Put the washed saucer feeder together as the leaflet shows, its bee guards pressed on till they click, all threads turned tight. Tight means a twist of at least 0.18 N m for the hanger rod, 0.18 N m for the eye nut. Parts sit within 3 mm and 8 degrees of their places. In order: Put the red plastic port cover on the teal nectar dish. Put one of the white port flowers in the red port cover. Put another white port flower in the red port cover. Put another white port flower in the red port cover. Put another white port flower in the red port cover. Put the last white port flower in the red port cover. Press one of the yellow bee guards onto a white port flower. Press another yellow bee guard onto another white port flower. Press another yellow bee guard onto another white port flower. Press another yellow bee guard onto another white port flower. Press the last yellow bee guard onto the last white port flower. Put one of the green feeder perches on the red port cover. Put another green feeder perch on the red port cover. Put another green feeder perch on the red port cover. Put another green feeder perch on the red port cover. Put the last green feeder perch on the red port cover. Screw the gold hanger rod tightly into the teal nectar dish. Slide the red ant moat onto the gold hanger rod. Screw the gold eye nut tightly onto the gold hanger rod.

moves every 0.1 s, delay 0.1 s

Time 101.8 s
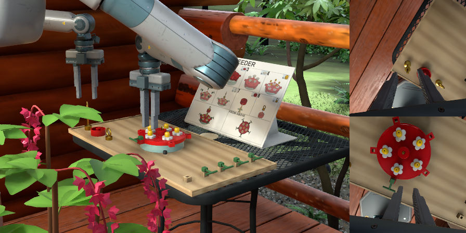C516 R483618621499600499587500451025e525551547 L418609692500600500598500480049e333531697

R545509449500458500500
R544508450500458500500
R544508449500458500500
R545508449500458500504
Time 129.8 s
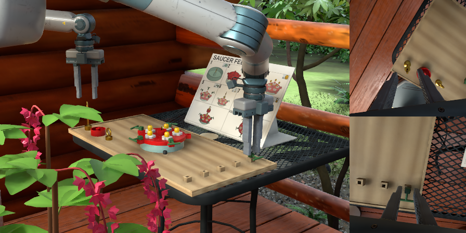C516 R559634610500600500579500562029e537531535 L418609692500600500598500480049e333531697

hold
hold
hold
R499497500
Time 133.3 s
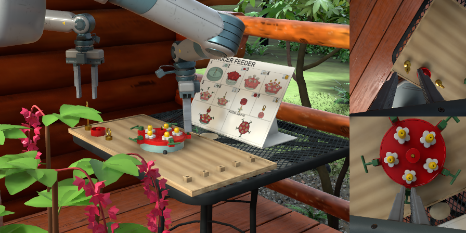C516 R510627649506600500496500600013e529537569 L418609692500600500598500480049e333531697

R499504499
R499503499
hold
hold
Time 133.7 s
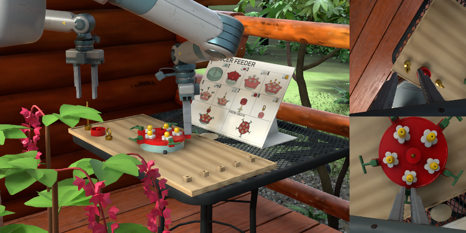C516 R510629649506600500496500600013e528538569 L418609692500600500598500480049e333531697

hold
R500499499500500500510 L499511499
R500497499500500500509 L499524499
R500488499 L499540499
R499476499 L499549499
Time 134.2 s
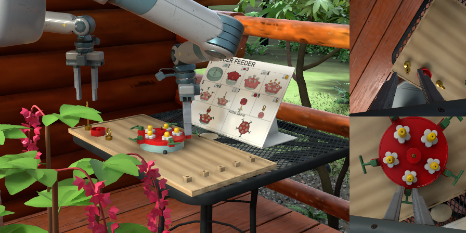C516 R510629649506600500496500600022e528538569 L418613692500600500598500480049e334533696

R501463493 L499554499
R505457484 L499554499
R511464467 L499545500
R516475453500500501500 L499534499
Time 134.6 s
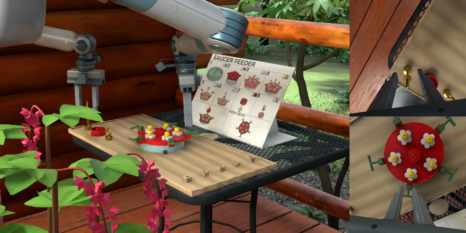C516 R511620647506600501496500600022e531534567 L418630692500600499598500480049e335541692

R520486443500500502500 L499520500
R522490439500500503500 L499509499501500500460
R522491439 L500502500501500500460
R521492439499500502500 L500498499501500500471
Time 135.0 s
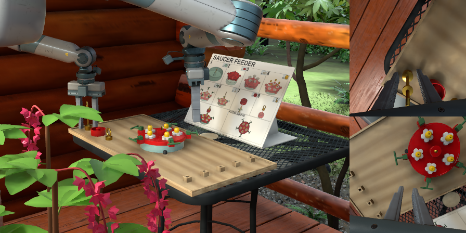C516 R518613630505600501496499600022e537527549 L418639692500600500598500480029e337546690

R520492440499500502500 L501487499
R521491440 L504475497500499500500
R520491442499501502500 L518467488500492500500
R518492446500500502500 L534468477500484499500
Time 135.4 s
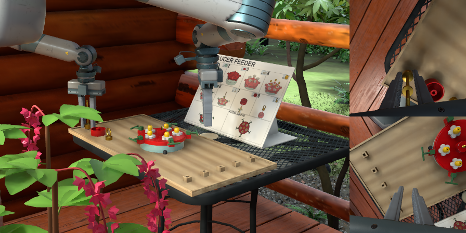C516 R525610610502600501496499600022e540520529 L419636692500600500598500480027e337545690

R514494457 L547475467500477500500e545502493
R510496469500500501500 L554482464500474500500e554506488
R506498483 L557487463500473500500e558508483
L558489462500473500500e559509479
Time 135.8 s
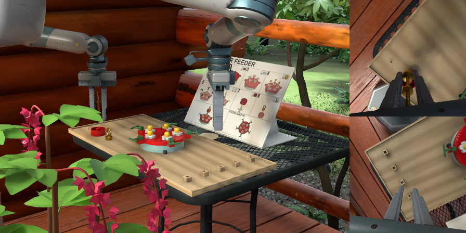C516 R531608594501600501496499600022e539512513 L435627682500600500600500506027e354545688

L558489462500473499500
L557489461500473499500
L558488460500472499500
L558488460500472499500
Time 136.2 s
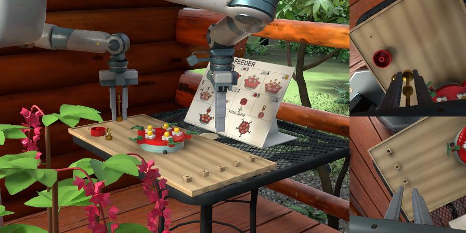C516 R532609593501600501497499600022e539512512 L455624669500600500593500537027e373548679

L558489461500473500500
L557489462501473500500
L552490465501475500500
L545490469501478499500
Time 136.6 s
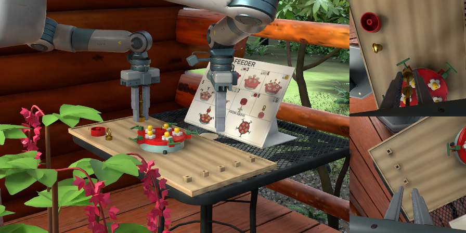C516 R532609593501600501497499600022e539512513 L472621658499600500579501562027e388548670

L535492476501483499500
R498498500 L526494482500487499500
L516499488500492499500
L509502493
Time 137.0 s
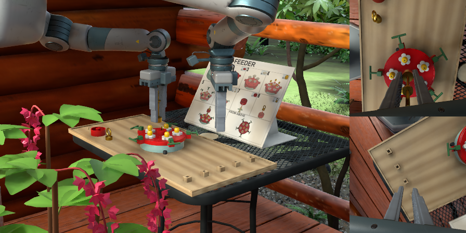C516 R532609593501600501497499600022e539512513 L486619649499600500563500578027e401546659

L503503497
hold
hold
hold
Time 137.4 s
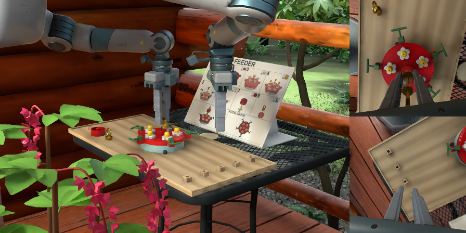C516 R532608593501600501497499600022e539512513 L489620648500600500560500580027e404546657

hold
L498499500500499500500
L498500499
L499502499
L499504499
L499505499
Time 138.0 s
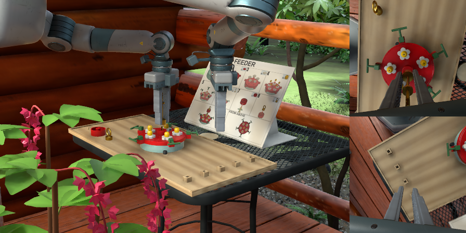C516 R532608593501600501497499600022e539512513 L489620648500600500559500580027e404546656

L498505499
L498505499
L499505499
L499505500
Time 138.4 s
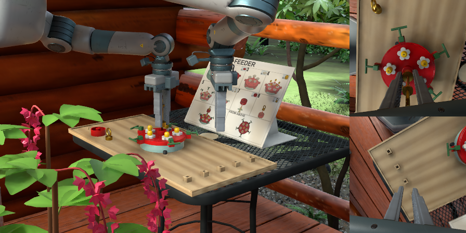C516 R532608593501600501497499600022e539512513 L489622647500600500559500580027e404547656

L499505500
L498505500
L498505499
L499498500
